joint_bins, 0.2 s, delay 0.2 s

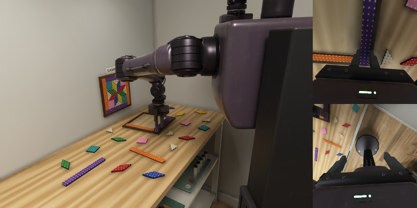R joints 164 11 -108 109 -57 68 -164, 307 27 471, 0 0 -100, 0 -100 0, 110. L joints 72 52 -90 75 -73 -7 -91, 518 344 36, 0 0 -100, -40 -91 0, 24. Torso joints 765. Base. Camera -515 275 528, 94 7 -33, 7 -100 -4

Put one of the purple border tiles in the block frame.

128 128 128 128 128 128 128 255 127 127 128 127 130 128 127 0 128 128 128 128
